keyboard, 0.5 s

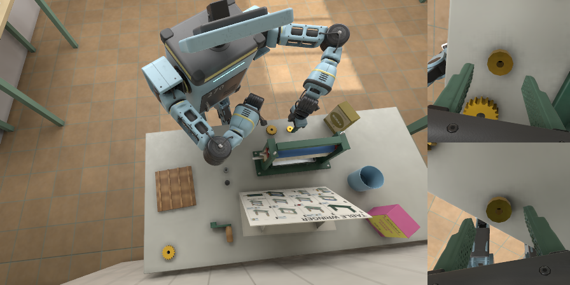R 168 1031 526, 0 100 -1, -62 -1 -79, 58. L 403 1029 513, -1 100 0, 11 0 -99, 58. Base. Camera 1962, -2 93 38, 100 2 0

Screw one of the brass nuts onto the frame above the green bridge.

R> a2 f25 w1
